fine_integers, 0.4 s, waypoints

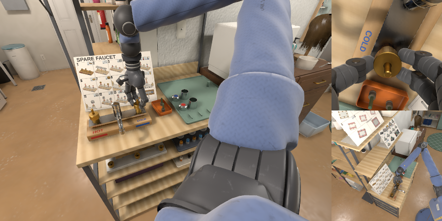R 545 -494 108, 0 1 -100, 97 -22 0, 31, tips 0 -28 176, 15 25 178, -15 25 177. Base. Head -56 37. Camera 101 -78 520, 44 -66 -61, -83 -56 0
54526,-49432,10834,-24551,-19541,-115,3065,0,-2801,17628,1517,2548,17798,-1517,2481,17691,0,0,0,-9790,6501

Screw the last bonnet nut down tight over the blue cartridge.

54578,-49442,10861,-25545,-18200,-111,1587,0,-1310,17154,1517,1291,17443,-1517,1442,17390,-4,-4,-2,-9784,6502
